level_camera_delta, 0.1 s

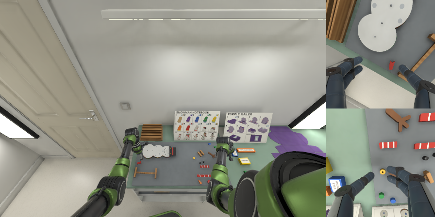R 479 915 409, -1 100 -1, -100 -1 -3, 27, tips 0 -23 146, 12 22 147, -12 22 146. L -186 885 426, 1 99 15, 39 14 -91, 81, tips 0 50 145, 12 -48 147, -12 -48 147. Base. Camera 1849, 0 68 73, 100 0 0

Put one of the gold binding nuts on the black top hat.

R496510510501437499501t500500500i500501499m500500500 L500500500500500500501t500500500i500500500m500500500 B500500500
